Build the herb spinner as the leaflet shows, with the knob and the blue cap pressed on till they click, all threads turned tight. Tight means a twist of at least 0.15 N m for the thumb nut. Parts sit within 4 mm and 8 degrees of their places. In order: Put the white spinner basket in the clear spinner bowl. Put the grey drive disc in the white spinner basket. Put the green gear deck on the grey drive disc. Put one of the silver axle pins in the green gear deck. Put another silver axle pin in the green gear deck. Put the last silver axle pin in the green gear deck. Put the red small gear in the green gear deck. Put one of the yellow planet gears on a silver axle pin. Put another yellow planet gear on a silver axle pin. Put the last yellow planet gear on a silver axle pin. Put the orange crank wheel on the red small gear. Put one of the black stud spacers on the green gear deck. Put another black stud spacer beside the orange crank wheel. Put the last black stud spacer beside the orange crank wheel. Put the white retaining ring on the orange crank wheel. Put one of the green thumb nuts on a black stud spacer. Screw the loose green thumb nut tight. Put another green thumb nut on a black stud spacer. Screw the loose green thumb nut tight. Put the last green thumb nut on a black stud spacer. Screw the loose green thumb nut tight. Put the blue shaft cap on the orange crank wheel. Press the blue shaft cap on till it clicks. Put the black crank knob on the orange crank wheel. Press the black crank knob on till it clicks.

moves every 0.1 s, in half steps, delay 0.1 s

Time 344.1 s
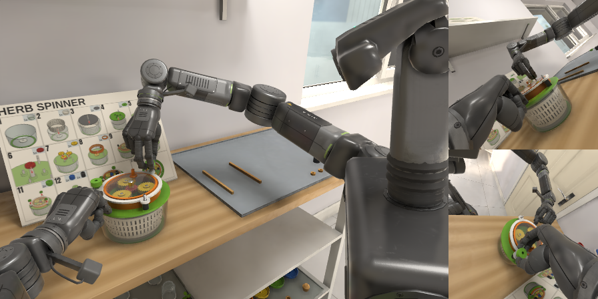C524 R454584414500600500485500401016t514530624i524561625m505562625r490543556l478542551e528553444 L439594376512564576490577437000t521456580i517449625m506456574r490460566l478461560e461569256

R502508500
R502506500
R502504500
R502498500
hold
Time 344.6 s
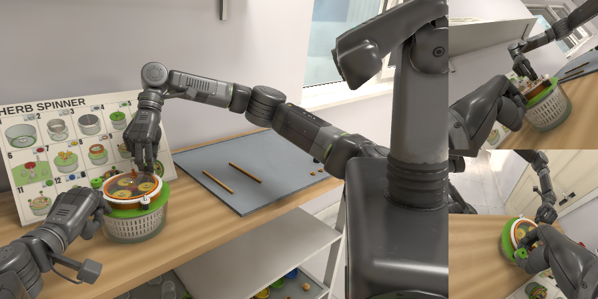C524 R454585414500600500485500401016t514530624i524561625m505562625r490543556l478542551e529554444 L439594376512564576489577437000t521456580i517449625m506456574r490460566l478461560e461569256

Li500502499
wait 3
R502498500500522500500
R502498500500548500500t503524491i498486494m500489495
R502498500500580500500t504529489i497483494m500487494
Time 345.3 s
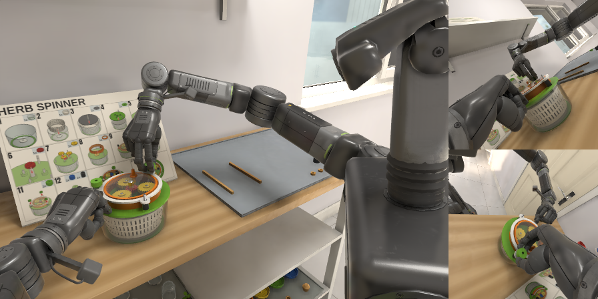C524 R454585414500600500480500402016t514530624i524561625m505562625r490543556l478542551e530554445 L439594376512564576490577437000t521456580i517449625m506456574r490460566l478461560e461569256

R502498500500600500500t505529488i497483493m500486493e577478543
R502498500500608502500
R502498500500606502500e561448515
R502498500500602500500
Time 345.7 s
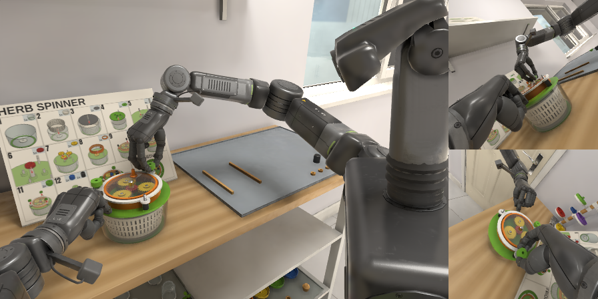C524 R454585414500600500421500439015t514531624i524560625m506562625r490543556l478542551e546547453 L439594376512564576490577437000t521456580i517449625m506456574r490460566l478461560e461569256

R502498500500598500500e524438486
R502498500500598500500 L502508498
R502498500500600500500
R502498500500602500500e475438453
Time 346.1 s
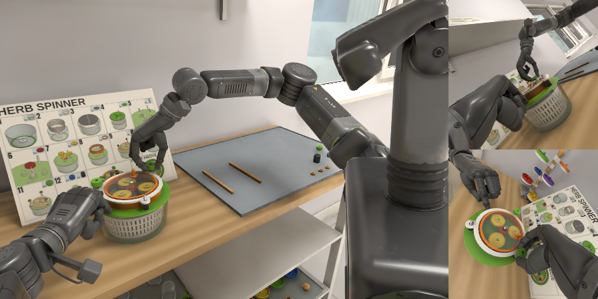C524 R454585414501600500400500494015t515531624i524561625m506562625r490543556l478542551e549538451 L439594376512564576490577437000t521456580i517449625m506456574r490460566l478461560e461569256

R502498502502608500500 L502506500
R502498502502612500500e442444426
R502498502502616500500t502525490i497484494m500488495l500500499
R502498502500618500500t501520493i497487495m500491496e426470412
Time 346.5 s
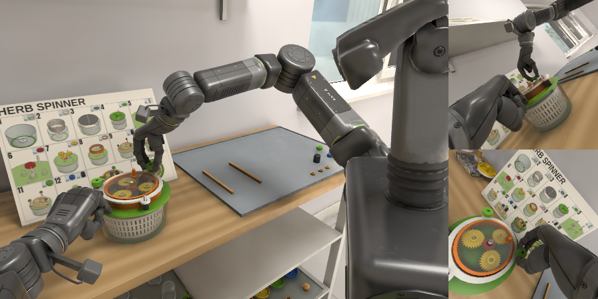C524 R454585414500600500422500563015t516531624i524561625m506561624r490543556l478542551e542527440 L439594376512564576489577437000t521456580i517449625m506456574r490460566l478461560e461569256

R502498502500618500500 L502508500
R502498500500616500500m500491497
R502498500500616500500e425518423 L502506500
R502498500502612500500t502523492i497486495
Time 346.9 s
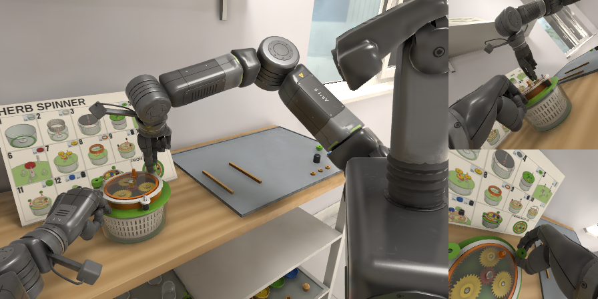C524 R454585414500600499503501600016t515530624i524561625m506561625r490543556l478542551e523524420 L439594376512564576490577437000t521456580i517449625m506456574r490460566l478461560e461569256

R502498500502596498500t503526490i497485494m499489495
R502498500500576498500t504529489i497484494m499487494
R504498501500544500500t504530488i497483493
R504498501500518502500
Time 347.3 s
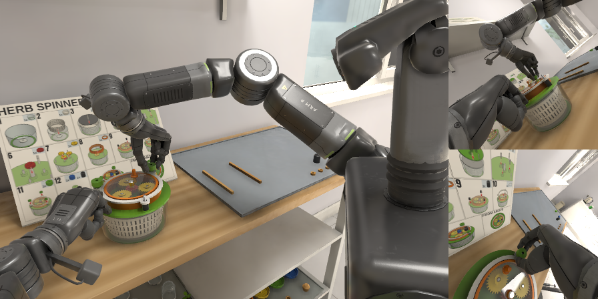C524 R454585414501600500557500582015t514531624i523561625m506561625r490543556l478542551e515530412 L439594375512564576490577437000t521456580i517449625m506456574r490460566l478461560e462569256

hold
Li501503499
hold
R502498500500498500500t502516495i499491497m500493497
R502498500500496500500t500501500i500500501m500499500
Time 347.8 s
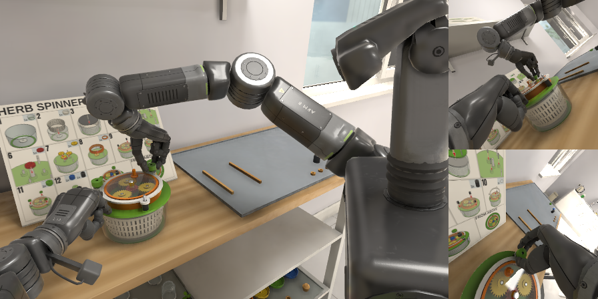C524 R454585414500600500563500578015t514531624i523561625m506561625r490543556l478542551e514531412 L439594375512564576490577437000t521456580i517449625m506456574r490460566l478461560e462569256

R502498500500484500500t500499500i500501500m500501500
R502498502500466500500t500499500i499501500m500502500e516482510 Li500503498
R502500502498442500500t499499499i499502499
R502498502498416500500t499498500i500502500m500503500
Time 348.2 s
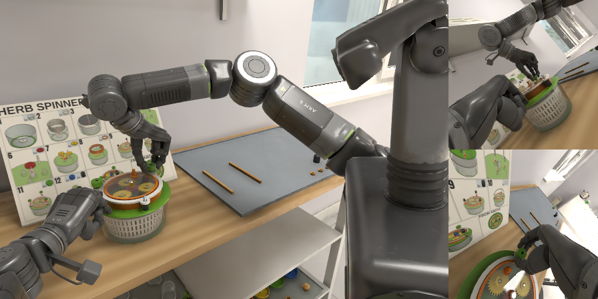C524 R454585414500600500550500587020t515528624i523563626m506563625r490543556l478542551e518528414 L439594375512564576490577437000t521456580i517449625m506456574r490460566l478461560e462569256

R502498502500398500500t500494500i500506500m500507500r500500503l501498503e559468554
R502496502500392502500m500506500r500499504l500499503
R502498500500392502500t500497500i500504500r500498507l501498506
R502498500500392500500t500501500l500499504e569504576
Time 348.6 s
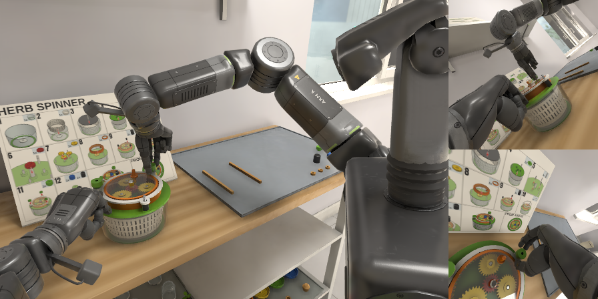C524 R454585414500600500492500600031t515523624i523568625m506569625r490542559l478541553e527523423 L439594375512564576490577437000t521456580i517450625m506456574r490460566l478461560e461569256

R502498500500392500500t500501500i501501500r500501503l500500503
R502498500500392500500r500500502l500500502e567530579
R502498500500392500500r500500502 Li500502499
R502498502500394500500
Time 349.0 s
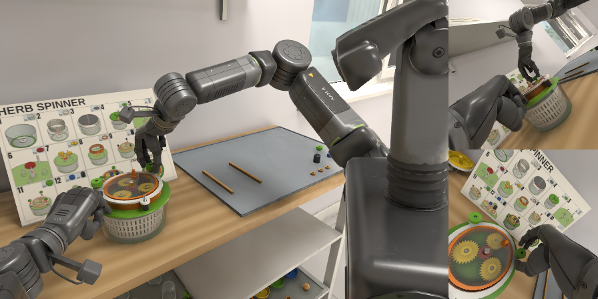C524 R454585414500600500419500559032t515523624i524570626m506570625r490541564l478540558e544528442 L439594375512564576490577437000t521456580i517450625m506456574r490460566l478461560e462569256

R500500502498396500500r500499501l501500501e541560558
R500498502498400500500r500499501 Li500501499
R500498500498404500500e506570536 Li500501499
R500498500500400500500e480592529
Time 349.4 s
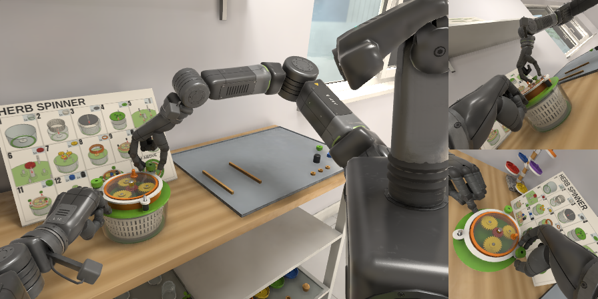C524 R454585414500600500400500500032t515523624i524570626m506570625r490540566l479539559e549537450 L439594376512564576490577437000t521456580i517450625m506456574r490460566l478461560e462569256

R500500502500398500500e460596514 Li500501499
R500500502500394500500 Li500501499
R502500500500392500500 Li500500499
R502498498500390502500
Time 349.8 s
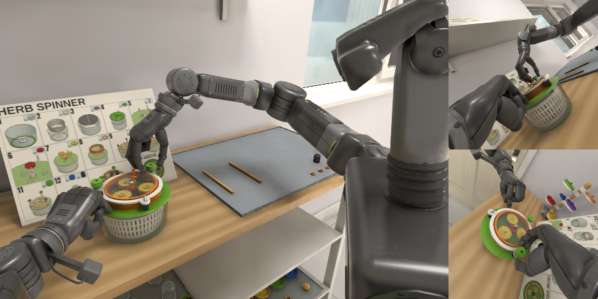C524 R454585415501600500430501429032t515523624i524570626m506570625r490540566l479539559e539555452 L439594376512564576490577437000t521456580i517450625m506456574r490460566l478461560e461569256

R502498498500394502500e421510448
R501500496500408500500 L502506500
R501498496500430500500e441488446
R502500498500462500500 L502508500
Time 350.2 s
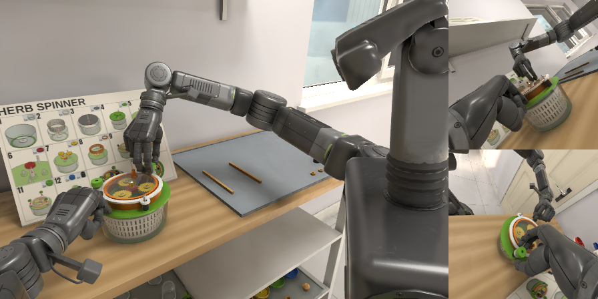C524 R454585414500600500491500400032t515523624i524570626m506570625r490540566l479539559e525556442 L439594376512564576489577437000t521456580i517450625m506456574r490460566l478461560e462569256

Li500500499
R502498502502498500500
hold
hold
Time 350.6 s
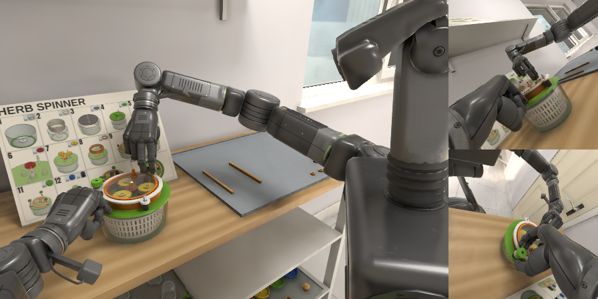C524 R454585414500600500502500400032t515523624i524570626m506570625r490540566l479539559e524555440 L439594376512564576489577437000t521456580i517449625m506456574r490460566l478461560e462569256

Li500500499
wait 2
Ri500499500
R502498498t500505500i500494500m500495500
R499498496500502500500
R499498496500504500500t500505500i500494500m500495500
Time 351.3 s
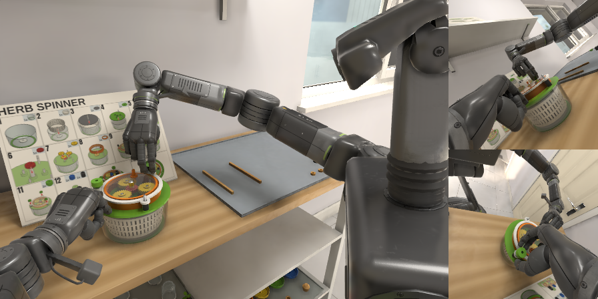C524 R454585414500600500502500400026t515526624i524567626m506567625r490540566l479539559e524555440 L439594375512564576490577437000t521456580i517449625m506456574r490460566l478461560e462569256

R501498496500506500500t500504500i500494500m500495500
R502498498500510500500t500499500i500494500m500495500
R502498500500516500500i500499500m500495500
R502500500500530500500m500495500
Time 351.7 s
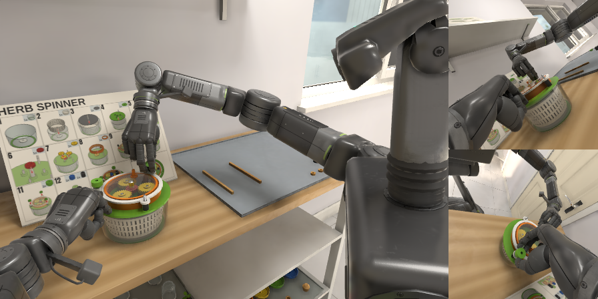C524 R454585414500600500496500400019t515527625i524561626m506561625r490540566l479539559e525555441 L439594375512564576490577437000t521456580i517449625m506456574r490460566l478461560e462569256

R502500500500550500500t500502500i499498499m501500500
R502498502500580500500t502514497i498491498m500496498r500500499e566490548 Li500501499
R502498502500604500500t503525492i498486496m499490495r500500497l500500497 Li500501499
R502498500500612502500t505532487i497483493m499485492 Li500501499
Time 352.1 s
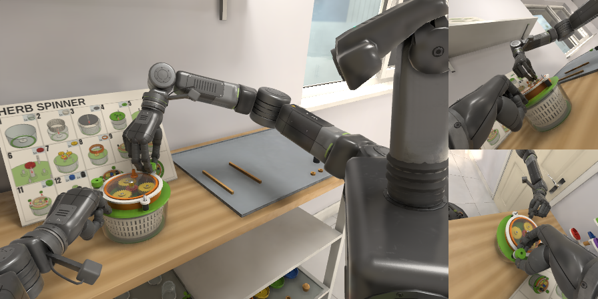C524 R454585414501600501447501415016t514529624i524560626m506560625r490540565l479540558e537554450 L439594376512564576490577437000t521456580i517449625m506456574r490460566l478461560e462569256

R502498498498608502500r500500497e567460526 Li500501499e499502504
R502496498498604502500t506531488i496482493m499485493r500500497l501501498 Li500501499
R502496498500602502500l501501498 Li500501499
R501498496500600500500r500500497l501501498e512444484 Li500501499
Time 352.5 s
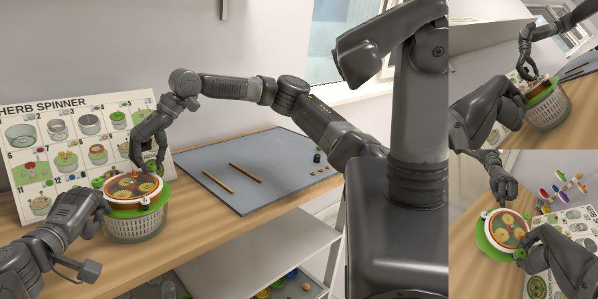C524 R454585414500600500404500472015t513529624i523560626m505558625r490540561l479540555e548546453 L439594376512564576490577437000t521456580i517449625m506456574r490460566l478461560e462569256

R501498496500602500500l500500498
R501498496500606500500m501487494r500501497l500500498 L502506500i500501499
R499498496502610500500e455440444 Li500501499
R499498496502614500500r500501498l500501498 Li500501499
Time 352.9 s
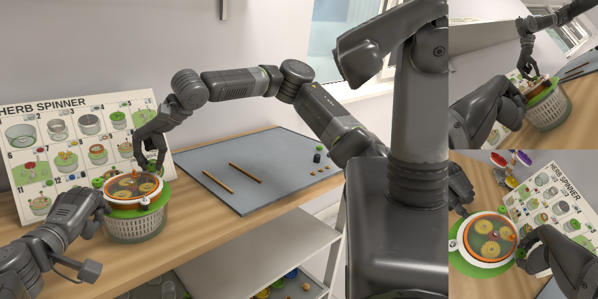C524 R454585414500600499409501543015t513529624i523560626m506558625r490541558l479541552e544534446 L439594376512564576490577437000t521456580i517450625m506456574r490460566l478461560e461569256

R499498496502618500500 L502508500
R499498496502620500500e420468413
R499498496502620498500i498482493m499486493r499501499e420472403
R499498496502620498500 Li500499500
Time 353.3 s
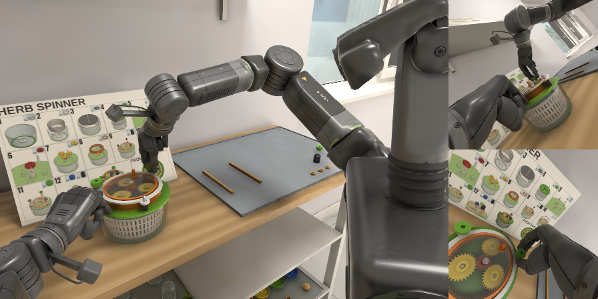C524 R454585414499600499460501592015t513529624i523560626m507559625r490541557l478542551e534528435 L439594375512564576490577437000t521456580i517450625m506456574r490460566l478461560e462569256

R499498496502620498500e423508411
R499498496502618498500r500502499
R501496496500602500500
R502498498500580500500e454526449
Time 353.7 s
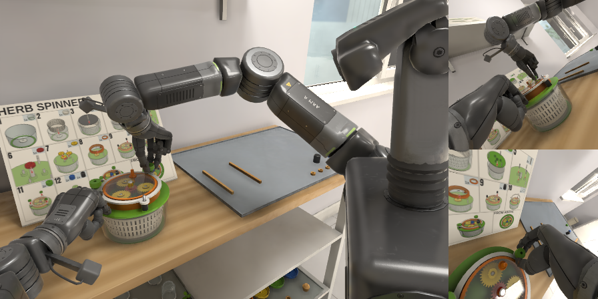C524 R454585414500600500538500592015t514529624i524560626m507559625r490543556l478542551e519529419 L439594375512564576490577437000t521456580i517450625m506456574r490460566l478461560e461569256

R504498497500548500500
Li499499500
hold
hold
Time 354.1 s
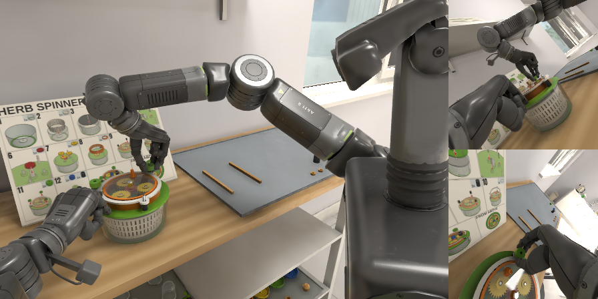C524 R454585414500600500563500578015t514529624i524560626m507558625r490543556l478542551e514532412 L439594375512564576490577437000t521456580i517450625m506456574r490460566l478461560e462569256

R500498500500498500500t504524492i497486495m498489495 Li499498500
R500498500500492500500t501508498i499495498m499496498 L502506502
R502498500500476500500t500499500i500501500m501500500
R502498500498456500500t500499500i500501500m501501500
R502498502498426500500t499498500i500501500m501502500e537468533 L505508503
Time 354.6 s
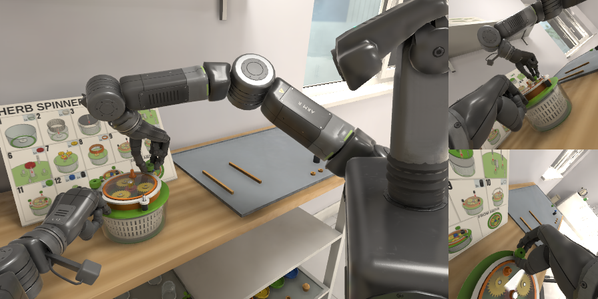C524 R454585414500600501557500582017t515528624i525562626m507559626r490543556l478542551e515531413 L438594375512564576490577437000t521456580i517450625m506456574r490460566l478461560e462569256

R502498502500404500500t499498500i500501500m500502500
R502498502500394500500t500495500i499505499m500507500r500499501l500499501
R502498500500394500500t500495500i499508498m499511499r500499502l501498503e563486567
R502498500500392500500t500498500i499507498m499511499r500498506l500498505
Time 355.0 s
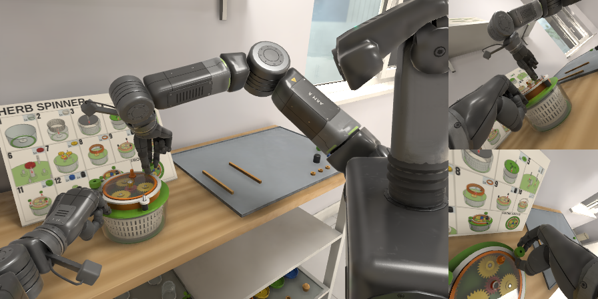C524 R454585414500600500492500600026t515524624i524567626m507565625r490543556l478541551e528525426 L439594375512564576490577437000t521456580i517449625m506456574r490460566l478461560e462569256

R502498500500392500500i500502500m499504500r500499504
R502498502500390500500m500499501r500497504e569526580
R502498502498392502500r500498504l501500502 L502506502
R502498502498390502500i500499500e562546571
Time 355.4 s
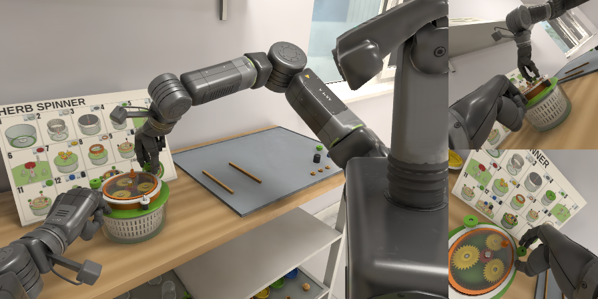C524 R454585413501600500432500574033t515523624i524571625m506571625r490540561l478539556e538527437 L439594375512564576490577437000t521456580i517449625m506456574r490460566l478461560e462569256

R502498502500394500500i500499500l501500502
R502498502500398500500r500501501l500500502
R502500502500402500500r500501501
R500500502498402500500r500501501e496570529 L502508502i500500499
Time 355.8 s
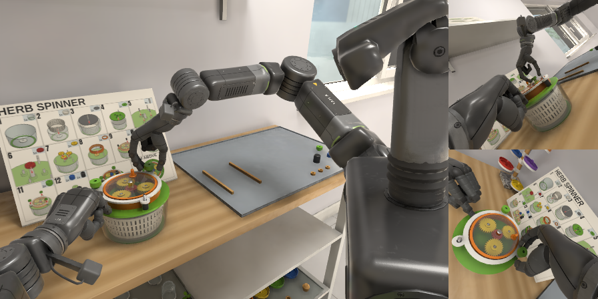C524 R454585413501600500400500508032t515523624i524570625m507570626r490539565l479539558e548537449 L439594375512564576490577437000t521456580i517449625m506456574r490460566l478461560e462569256

R500498502500402500500e473582520
R500500502500396500500
R502500502500392500500
R502498498500392502500 L502506500
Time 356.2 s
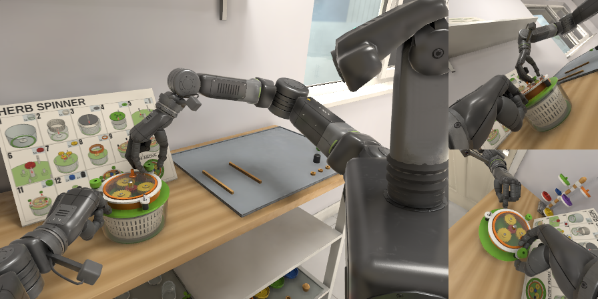C524 R454585414501600500424501435031t515523624i524570625m507570626r490540566l478539559e541554452 L439594375512564576490577437000t521456580i517449625m506456574r490460566l478461560e461569256

R502498498500390502500e420516452
R500500498500400500500
R500498498500418500500 Li500500499
R502500498500446500500e455490456
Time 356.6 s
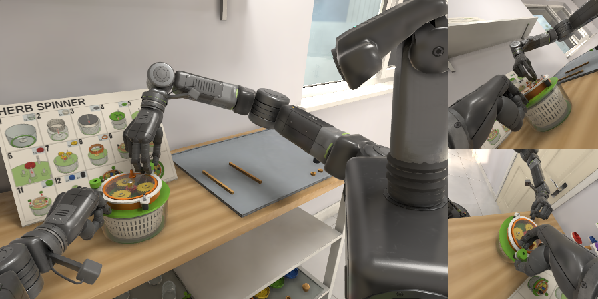C524 R454585414500600500484500401031t515523624i524570625m507570626r490540566l478539559e526556443 L439594375512564576490577437000t521456580i517449625m506456574r490460566l478461560e462569256

R504498499500474500500
hold
R502498502
Li500501499
